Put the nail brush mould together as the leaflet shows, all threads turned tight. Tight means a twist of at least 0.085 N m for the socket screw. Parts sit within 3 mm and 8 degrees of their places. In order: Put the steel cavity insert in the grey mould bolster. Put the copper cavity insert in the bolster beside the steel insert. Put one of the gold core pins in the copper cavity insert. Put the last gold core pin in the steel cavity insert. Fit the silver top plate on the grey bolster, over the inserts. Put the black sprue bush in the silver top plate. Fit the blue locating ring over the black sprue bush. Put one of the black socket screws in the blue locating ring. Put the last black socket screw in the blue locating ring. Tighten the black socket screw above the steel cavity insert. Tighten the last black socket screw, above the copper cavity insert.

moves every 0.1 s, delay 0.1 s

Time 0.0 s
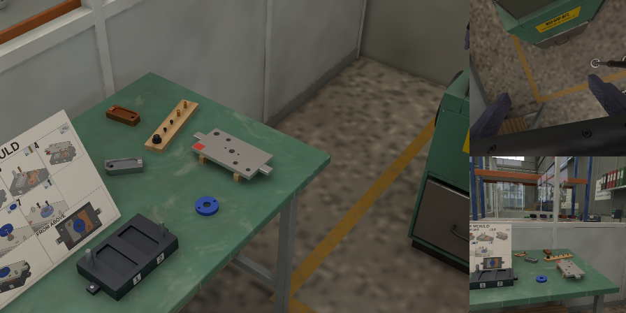C540 R668715613513596526569510429110e745683584

hold
B503502501
B509507505
B518513510
B527520514
B536526518
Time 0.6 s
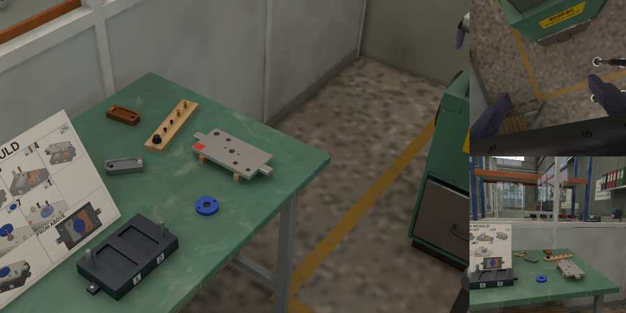C540 R657715614513596526571510430110e735683587

B543532522
B548536525
B551538526
B553539527
B553540528
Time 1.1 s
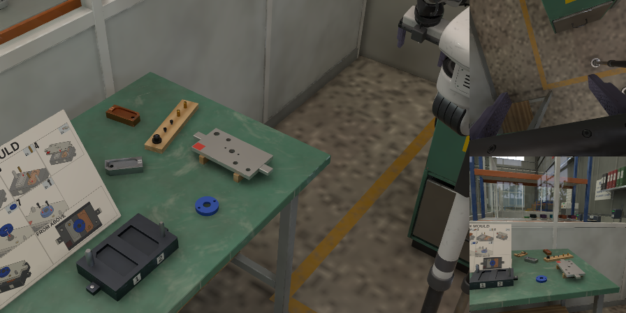C540 R620715617511596527577510436110e704683595

B552540528
B549538526
B545534523
B540529521
B533524517
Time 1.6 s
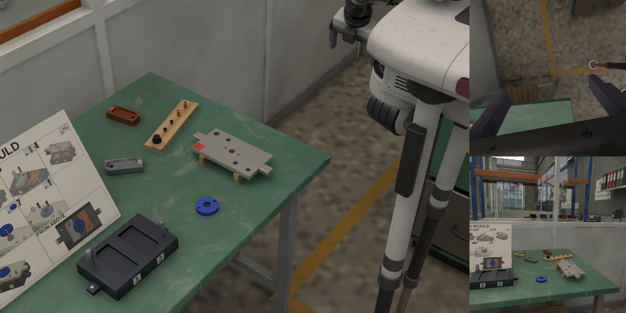C540 R576716616508596528582510444110e661683603

B525518513
B516512508
hold
hold
hold
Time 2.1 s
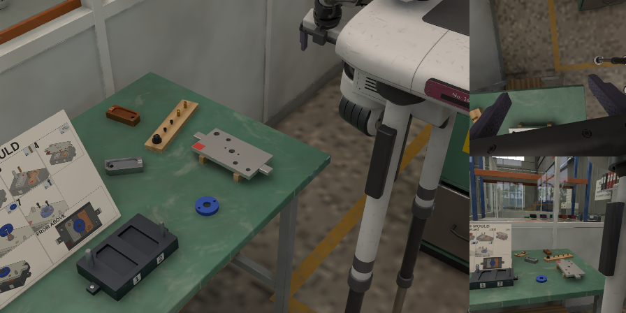C540 R561715615507596528584510447110e643683605

hold
hold
hold
hold
R492503498500496500460e497491499
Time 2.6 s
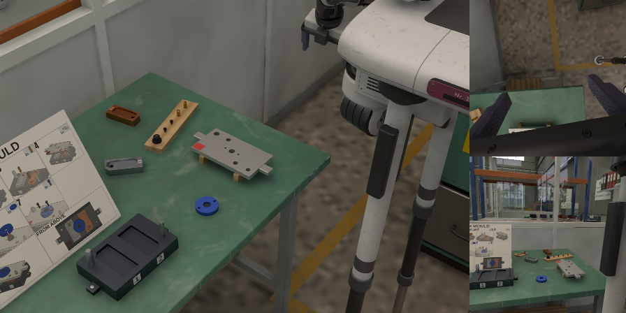C540 R561715615507596528584510447110e643683605

R482506495501491499460e491481501
R472510492502485498460e481482511
R463513490502481498460
R454516488502477499464
R448518486502474499500e451496537
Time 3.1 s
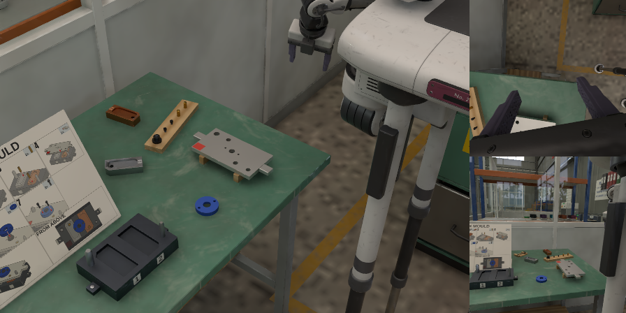C540 R547720611502595532595508469073e635676610

R444519485503471499500e443503539
R442519484503470499500e440504535
R442520484504471499500e441502528
R442519484504471500500
R441519484504470501500
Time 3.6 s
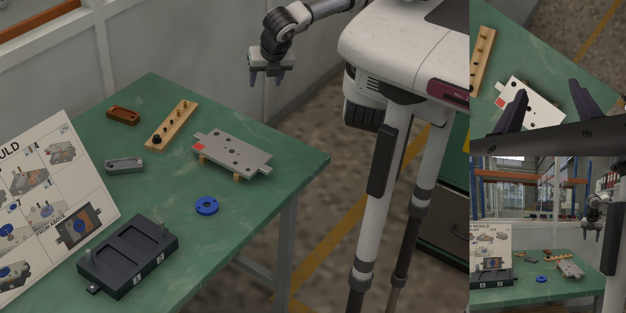C540 R514732602485593534596505527059e599676630

R441519484503470501500
R442519483503471501500
R442519483504471502500
R441519483504470502500
R441520483503470503500
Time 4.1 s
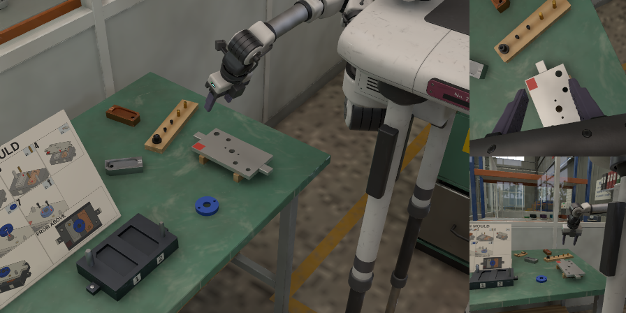C540 R483742593467591527568503573059e571681634

R442520482503471503500
R442519482503471503500
R442518482502470504500
R443519483502471504500
R445519483502472504500
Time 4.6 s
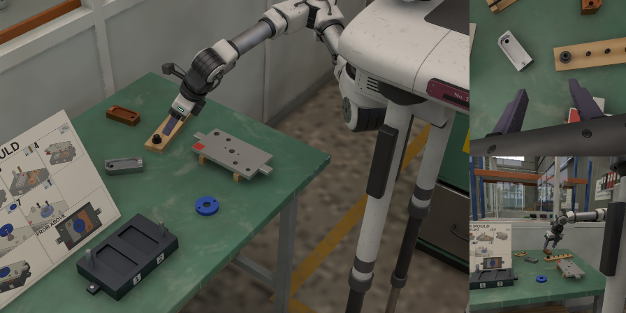C540 R455752584454588510525502597059e554690634

R448518484501474504500
R458519487501478504500
R469520491501484503500
R481518495500491502500
R491515498499496501500
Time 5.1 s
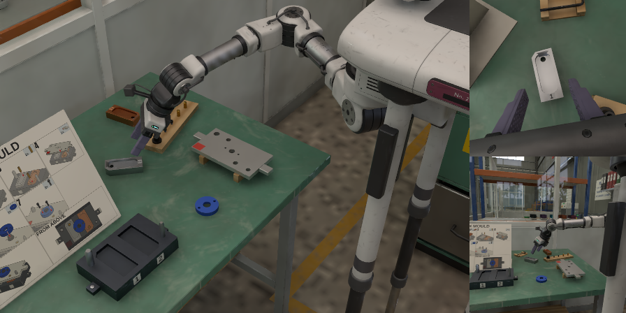C540 R432763576448585492485500599059e538702629

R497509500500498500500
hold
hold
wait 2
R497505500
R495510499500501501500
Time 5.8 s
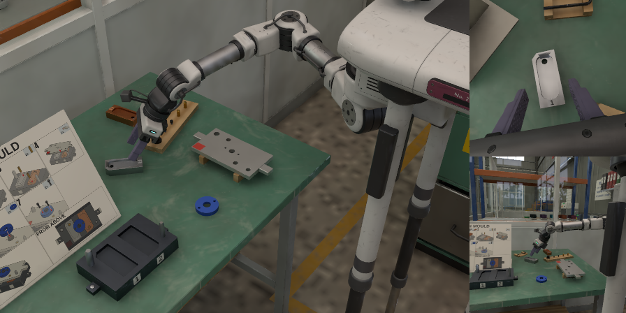C540 R431766576449585491483500599059e537704629

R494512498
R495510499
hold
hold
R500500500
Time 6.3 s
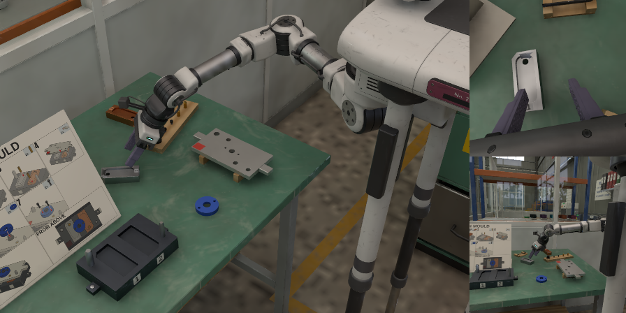C540 R429770576448585492484500599059e535707628

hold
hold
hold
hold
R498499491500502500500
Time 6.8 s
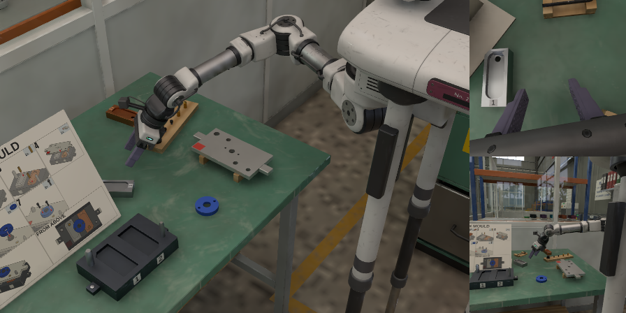C540 R429770576448585492484500599059e535707628

R497497481500504500500
R495496470499506500500
R494496464500508500500
R494497462500508499500
R495498465500508499500
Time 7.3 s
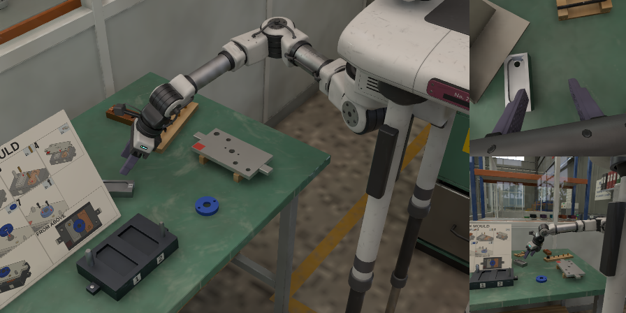C540 R427769562447585497494500600059e524706621

R496503475500506500500
R497506485500503500500
R499505493
hold
hold
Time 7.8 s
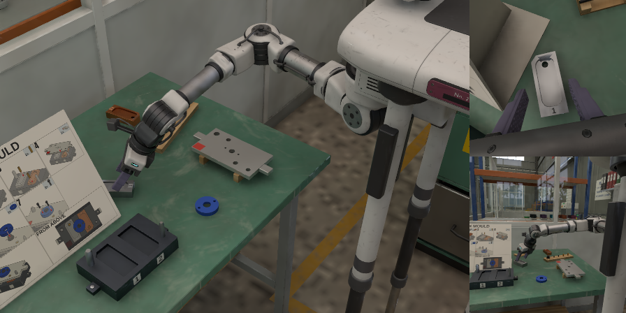C540 R425770553448585501502500600059e518707616

hold
hold
R497506501500500501500
R494511502
R493512502
R494510501
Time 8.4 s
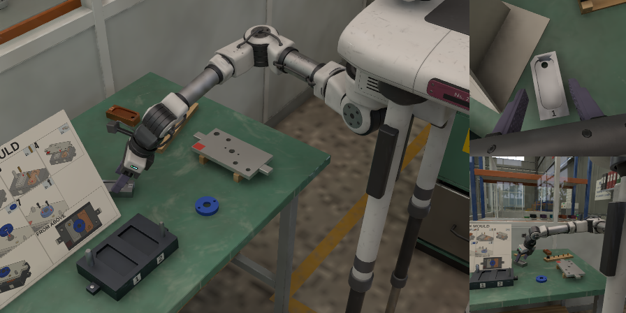C540 R424773553447585501502500600059e517709616

R495509500
R495507500
R497504500
hold
hold
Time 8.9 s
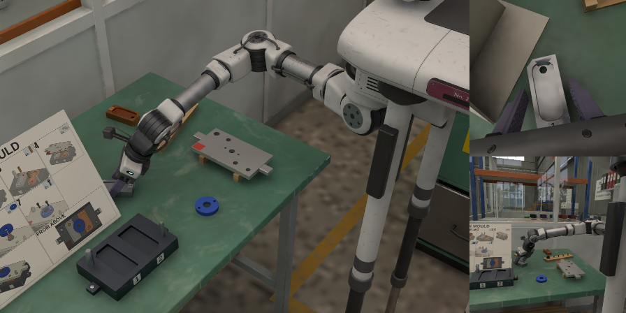C540 R421777553447585501502500600059e516711615

R500500500500500500460
R500500500500500500460
R500500500500500500460
R500500500500500500460
R500500500500500500490
R500500500500500500490
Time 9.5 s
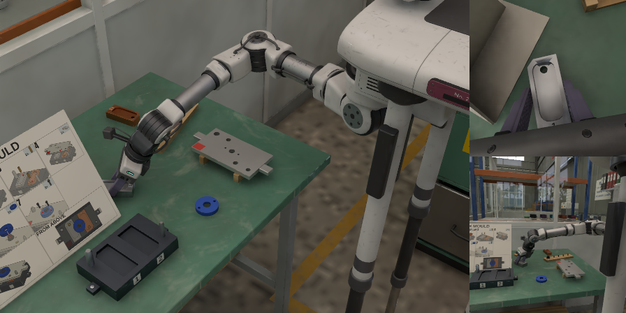C540 R422777553447585501501500600044e516711615

R500500500500500500490
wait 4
R500492500
R502484499500501500500
R507477495500504501500
R516474489500507501500
R526475482500512502500
R534480475500516502500e491484490
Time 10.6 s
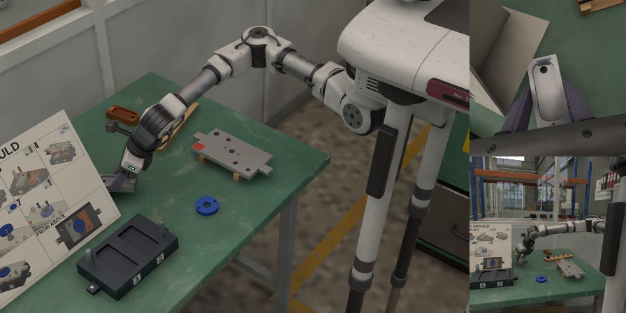C540 R426768550447585505509500600044e516706615

R536483468500519502500e483487482
R533484462500519502500
R522487458500516501500
R509491455499512499500
R496493452498509498500
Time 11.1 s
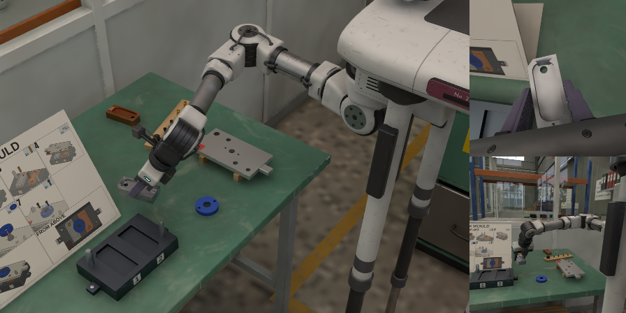C540 R441760532450584522540500592044e503702600

R488495448497507498500
R486494445498507499500
R487494444499508500500
R490493448500509501500
R492494453501509501500
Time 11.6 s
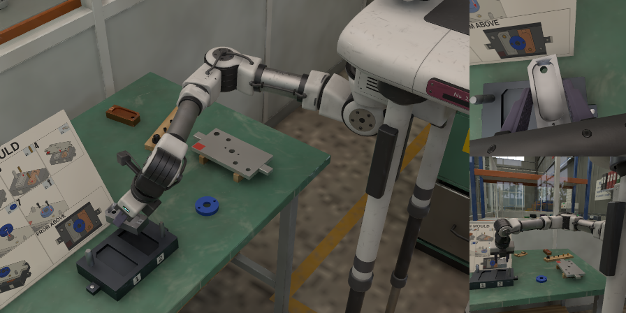C540 R436759507456586526552501586044e492703576

R494499462501507501500
R496505472500505501500
R498509484500503500500
R499510493
R500506498
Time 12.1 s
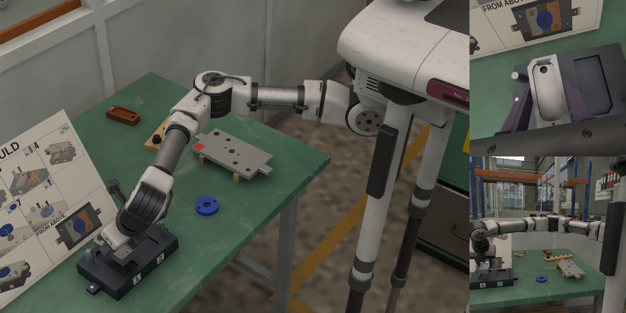C540 R433761489459585532562500579044e487705555

R501501500500500501500
R501498500
hold
hold
R500500500
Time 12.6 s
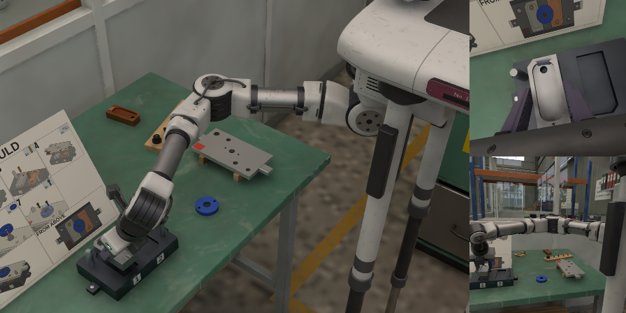C540 R433763488458585532562500579044e487706554

R500502501501501500500
R501503501
R501503500
R501503500
R500503501
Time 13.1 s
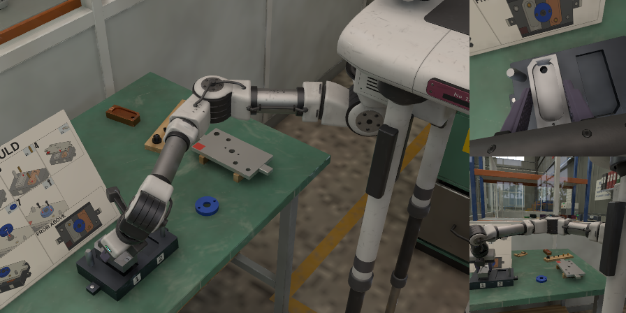C540 R433765489459585533562500578044e487707554

R500504501
R500504501
R500503500
R501503500
R501503500
